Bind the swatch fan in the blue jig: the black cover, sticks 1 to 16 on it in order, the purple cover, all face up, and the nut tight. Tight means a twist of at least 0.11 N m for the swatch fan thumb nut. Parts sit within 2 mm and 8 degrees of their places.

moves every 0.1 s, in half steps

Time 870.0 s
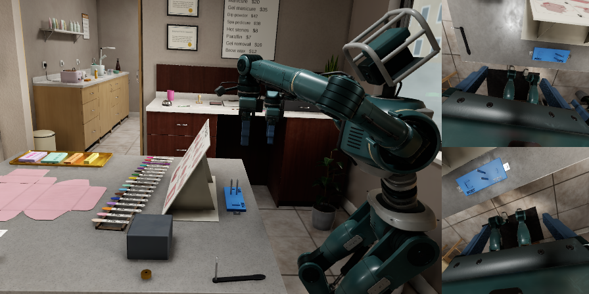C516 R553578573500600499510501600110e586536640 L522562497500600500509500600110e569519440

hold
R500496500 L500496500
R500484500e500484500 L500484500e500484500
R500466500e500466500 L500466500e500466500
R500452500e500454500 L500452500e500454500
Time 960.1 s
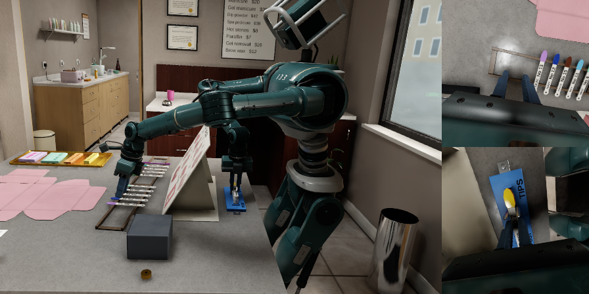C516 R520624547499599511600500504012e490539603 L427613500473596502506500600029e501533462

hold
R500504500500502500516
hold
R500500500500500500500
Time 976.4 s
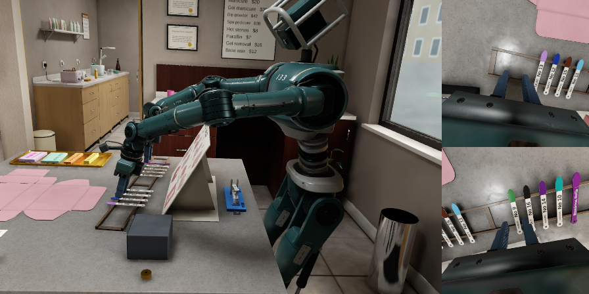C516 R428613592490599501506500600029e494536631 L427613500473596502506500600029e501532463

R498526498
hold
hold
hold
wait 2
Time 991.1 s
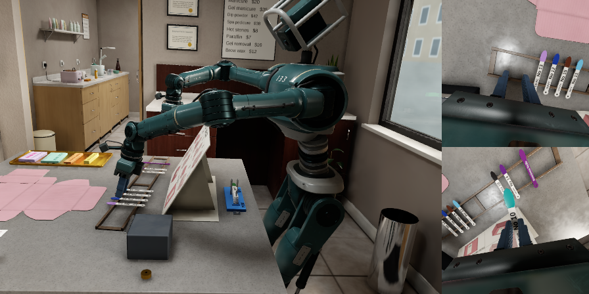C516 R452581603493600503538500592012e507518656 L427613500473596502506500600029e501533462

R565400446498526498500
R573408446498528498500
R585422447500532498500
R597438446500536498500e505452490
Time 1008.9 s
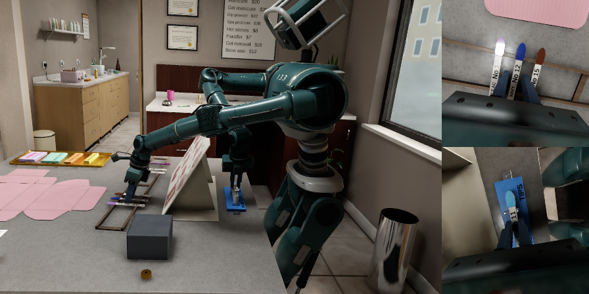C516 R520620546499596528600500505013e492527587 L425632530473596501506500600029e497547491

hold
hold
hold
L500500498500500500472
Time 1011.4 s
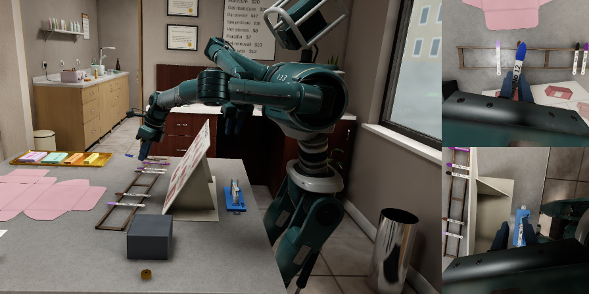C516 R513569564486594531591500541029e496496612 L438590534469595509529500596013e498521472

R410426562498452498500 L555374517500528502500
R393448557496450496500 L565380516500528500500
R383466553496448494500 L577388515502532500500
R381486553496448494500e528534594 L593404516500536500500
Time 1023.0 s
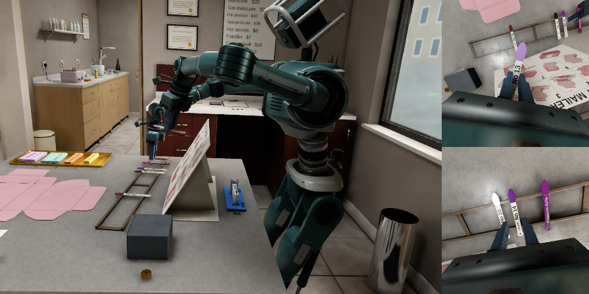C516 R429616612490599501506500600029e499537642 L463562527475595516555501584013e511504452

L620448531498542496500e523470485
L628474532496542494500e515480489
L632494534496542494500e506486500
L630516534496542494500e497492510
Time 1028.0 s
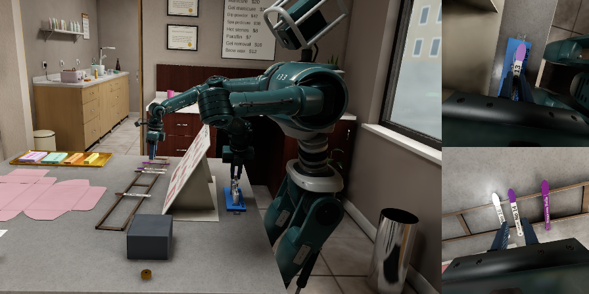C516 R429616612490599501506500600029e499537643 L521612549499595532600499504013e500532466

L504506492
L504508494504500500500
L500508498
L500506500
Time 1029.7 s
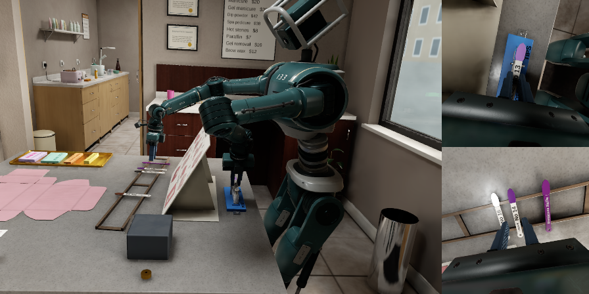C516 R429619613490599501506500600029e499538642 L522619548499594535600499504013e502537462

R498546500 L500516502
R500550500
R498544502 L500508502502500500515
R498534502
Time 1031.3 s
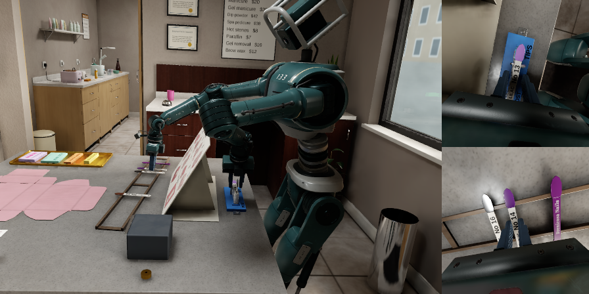C516 R429630613490599501506500600012e498545638 L522620548499594535600499504028e502539463

L500466500
L498434502500498500500
R500498500 L496406502500492500500
R500486500 L490384503500486500500
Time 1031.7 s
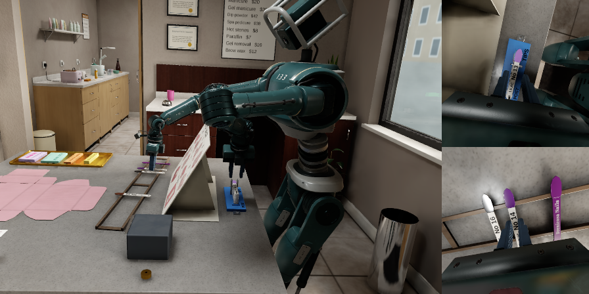C516 R429630613490599501506500600012e498545638 L521607548498594535600500507028e501530461

R502470498 L486374503500480500500
R512442493500504500500 L486368505500476500500e514404493
R525418486500508500500 L484366505500474500500e520404493
R543400477500512500500 L472368502500472500500e527414486
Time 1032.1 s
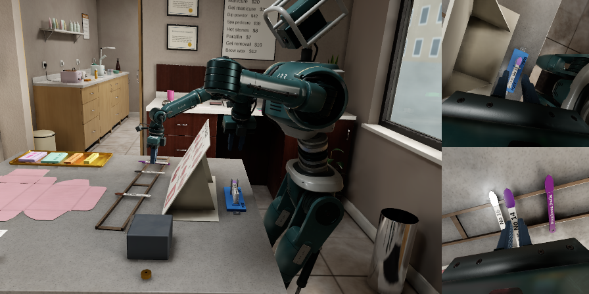C516 R431619611490599501508500600012e499538643 L518580549492594534597500523028e504511459

R558396468500514500500 L456376499502470500500e533430480
R564394464500516498500 L424404495504468500500
R566394464500518498500 L393434488506468502500
R566394464500518498500 L371472482508468504500
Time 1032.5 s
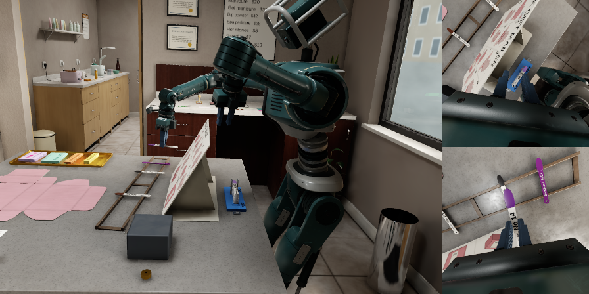C516 R444597604489599502520500598012e504526652 L503560548484593534590499544028e510501454

R566394464500518498500 L367506480506468504500e501518484
R566394464500518498500 L367532480504466504500
R564394464500518498500e512446505 L371548482502464504500
R564396464500518498500e512446501 L379566485500462502500
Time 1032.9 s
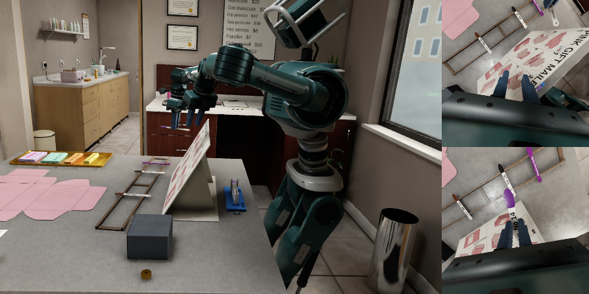C516 R457575597490599503532500595012e507515655 L476564544474591532577499564028e508506454

R568396462500518498500e510446495 L385580487498458498500
R576404459500524498500 L395592492496456496500
R586416457500534500500 L401600494494452494500
R599444454500544500500 L408604496494452492500
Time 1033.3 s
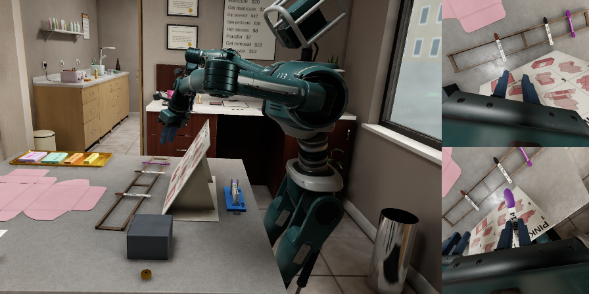C516 R471557590490599505545500589012e509505654 L456579542469593522557499582028e501515464

R611468451502554502500e500454474 L408604496496452492500
R617498451502562502500e494456464 L408606496496452492500
R617522451502564502500e485462453 L412604495498454492500
R609546449502562500500e474474439 L424600497498460494500
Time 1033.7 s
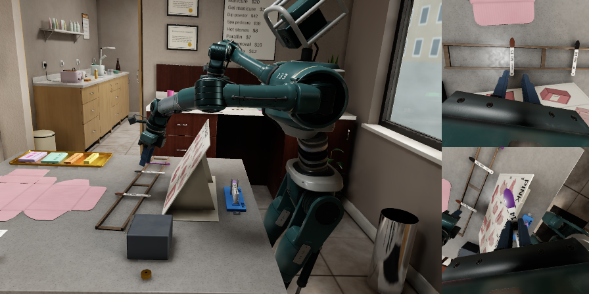C516 R496553578491599511579501561012e508496647 L435603540471595507522499598028e496528481

R599564446502558498500e465484424 L438592498498468496500
R581584443500550498500e459500412 L462572500500480498500
R565598442498542498500 L484548503
R549608441496532498500 L496526502
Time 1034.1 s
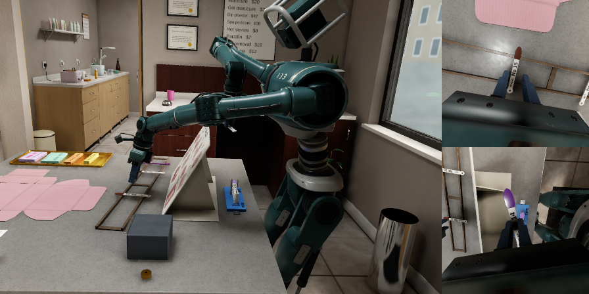C516 R513569567496599514596500528012e500495630 L426618540473596502506499600028e496540494

R537612442496524498500
R529614442496522498500
R527614444494520498500e473568413
R523606453494518500500e481566425
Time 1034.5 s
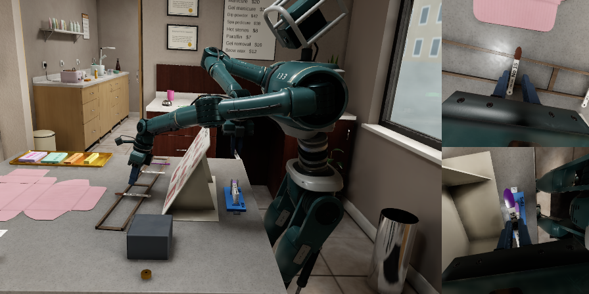C516 R519590556499599513599499513012e492508610 L426619540473596502506499600028e496541495

R518592463496514500500e488562441
R509568477498508500500e494546462
R503544490
R500520498
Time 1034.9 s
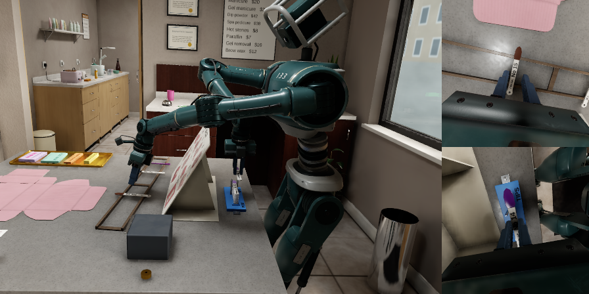C516 R522609549500599511600500505012e490518601 L426619540472596502506500600028e496540495

R500506502
hold
R500500500
R498500498
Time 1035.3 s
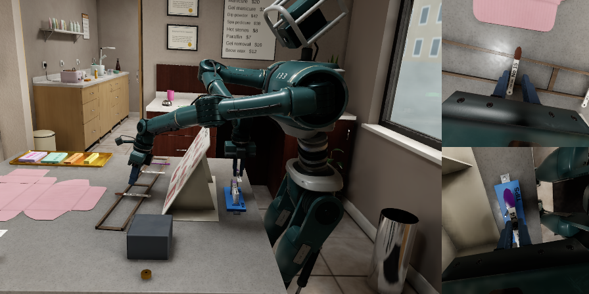C516 R522610549500599511600500505012e490518601 L426619540472596502506500600028e496541495

R496506492500502500500
R491512485
R489516485500502500500
R493514488
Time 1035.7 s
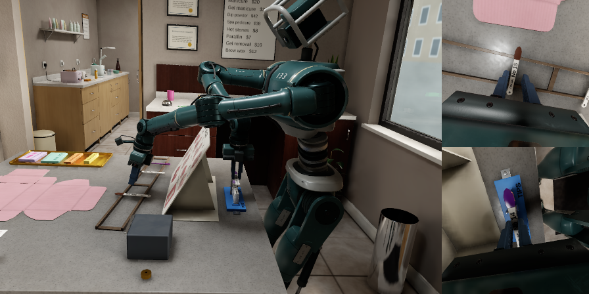C516 R520612547500599511600500504012e490520599 L426619540472596502506499600028e496541495

R496512494498502500500
R500508498
R500506500
R500506500
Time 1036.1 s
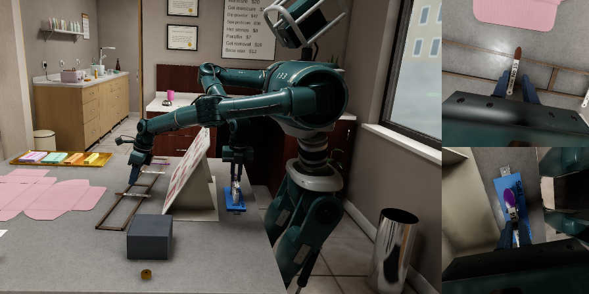C516 R520614546500600510600500503012e490522599 L426619540472596502506500600028e496540495

R500508500
R500510500
R500512500
R500508500
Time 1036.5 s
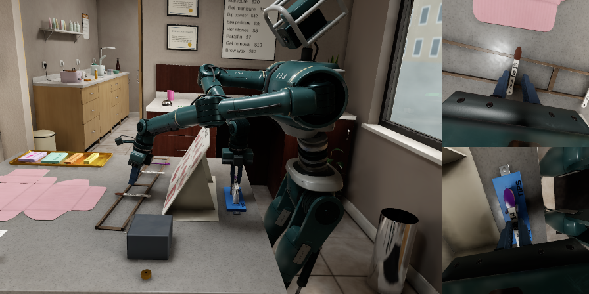C516 R520616546500599510600500503012e490523598 L426619540472596502506499600028e496541495

R500504500
R500502500
hold
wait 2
Le496488506
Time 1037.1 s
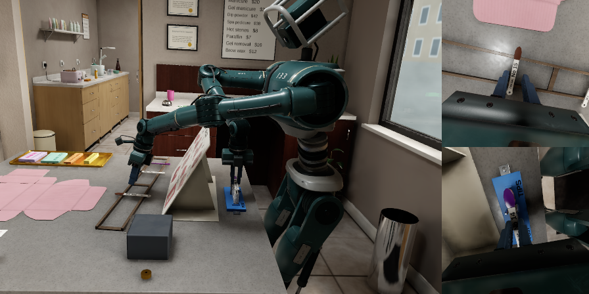C516 R520616546500600510600500503012e490524598 L426619540472596502506499600028e496541495

Le495480510
Le495476512
Le497476512
Le497474516
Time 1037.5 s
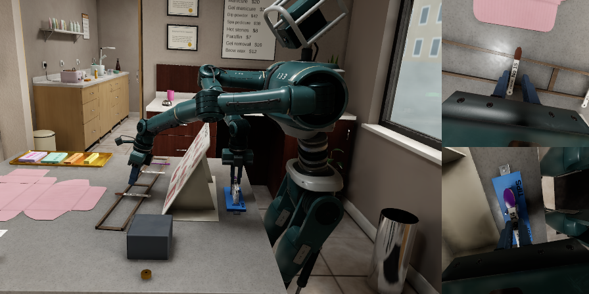C516 R520616546500600510600500503012e490524598 L426619540472596502506499600028e495536497

hold
hold
hold
R500506500 L500508500
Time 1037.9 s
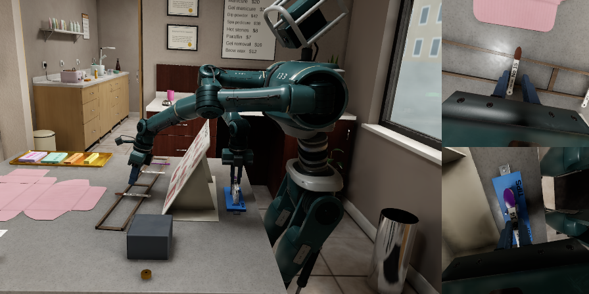C516 R520616546500600510600500503012e490524598 L426619540472596502506499600028e495534498

R498512502 L500516500
R498516502 L500532500
R500516500 L500542500498500500500
L502548500
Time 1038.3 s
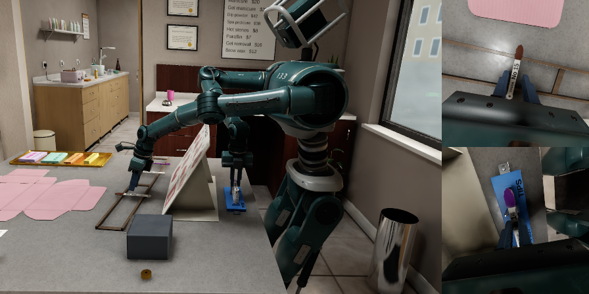C516 R520619547500600509600500503013e490525599 L426626540473596501506500600028e496539500

R500508500502500500515 L500544500
L500534498
L500522500
hold
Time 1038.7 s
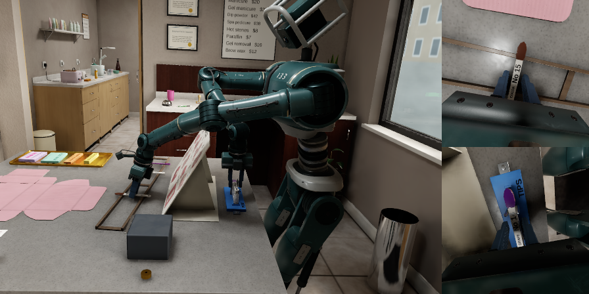C516 R520620547500600510600500503028e490526598 L426632540473596501506500600028e498545504

L500502500500500500472
hold
hold
hold
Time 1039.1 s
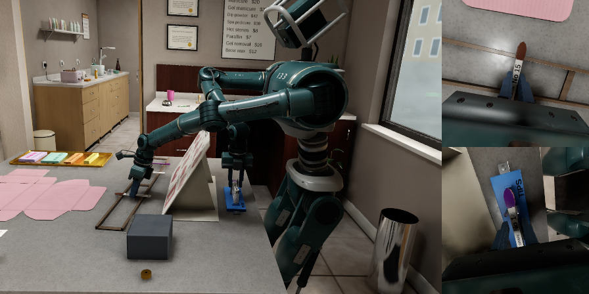C516 R520620547500600510600500503028e490526598 L426632540473596501506500600013e498545504

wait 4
R500498500
R500486500
R498468502
R498438506500496500500
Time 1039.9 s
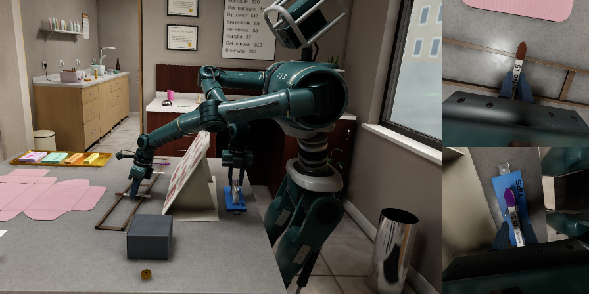C516 R520616547500600510600500503028e490524599 L426632540473596501506500600013e498545504

R501412512500492500500
R503392524500486500500
R504380534500482500500
R504376540500478500500e522414565
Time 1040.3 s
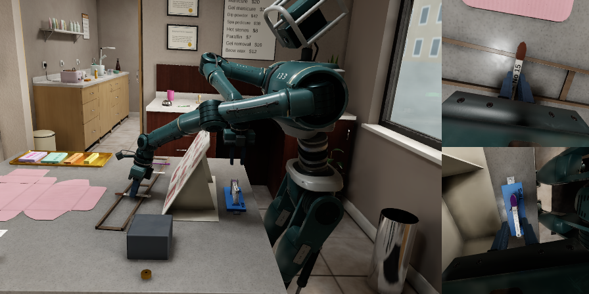C516 R521595551499600509599500512028e491510608 L426632540473596501506500600013e498545504

R503376542500476500500 L500498500
R489378545500472500500 L500486500
R471384550500466500500 L500468500500502500500
R443404554500458498500 L510440501500506498500e488450461
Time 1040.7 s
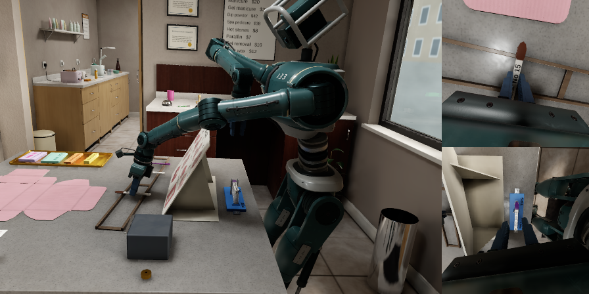C516 R518569560496600508595501532028e498496625 L426629540472596501507500600013e497542502

R417428553500450498500 L526416502500510496500
R393458551500448498500 L546398501500518494500
R383486547500448498500 L562392502500524494500
R377510546500450498500 L572390502498528492500
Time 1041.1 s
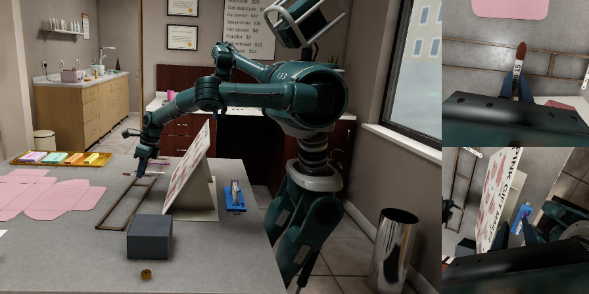C516 R502559570496600506580500560028e504500643 L433613540475597504516500599013e495525489

R376524544500450498500e506540538 L574388504498528492500
R378540543500454498500e501540524 L574388504497528490500
R382550543498458498500e497542514 L572388504497530490500
R388562543498462498500e492544506 L572390502498530492500
